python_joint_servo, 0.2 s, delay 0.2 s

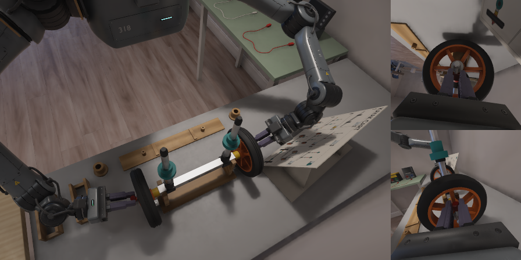R joints 58 63 -111 83 22 52 -118, 468 -243 158, 23 96 -16, 97 -24 0, 16. L joints 56 53 -72 77 -66 32 11, 474 233 148, -12 -75 -65, 99 -17 0, 16. Torso joints 574. Base. Camera 723 -185 885, -46 28 -84, 46 89 4
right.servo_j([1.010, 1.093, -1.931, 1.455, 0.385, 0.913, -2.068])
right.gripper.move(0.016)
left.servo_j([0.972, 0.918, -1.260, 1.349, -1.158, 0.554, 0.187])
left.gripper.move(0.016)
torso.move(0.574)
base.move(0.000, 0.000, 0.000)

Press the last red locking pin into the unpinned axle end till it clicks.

right.servo_j([1.005, 1.092, -1.948, 1.458, 0.368, 0.888, -2.080])
right.gripper.move(0.000)
left.servo_j([0.968, 0.920, -1.260, 1.354, -1.157, 0.553, 0.189])
left.gripper.move(0.000)
